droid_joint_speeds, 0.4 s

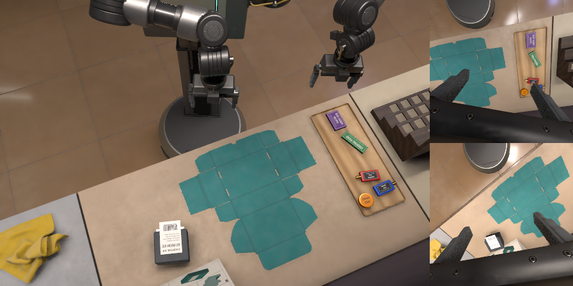R joints 129 -11 -104 84 -72 40 -173, 451 78 1312, 0 0 -100, 0 100 0, 110. L joints -9 126 16 131 -68 29 145, 348 447 1277, 0 0 -100, 0 100 0, 110. Torso joints 910. Base. Camera 983 89 2251, -40 0 -92, -3 100 1

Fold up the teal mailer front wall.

[0.00, 0.00, 0.00, 0.00, 0.00, 0.00, 0.00, 0.00, -0.01, 0.01, 0.00, 0.00, 0.00, 0.00, 0.00, 0.00, 0.000, 0.000, 0.000, 0.510]
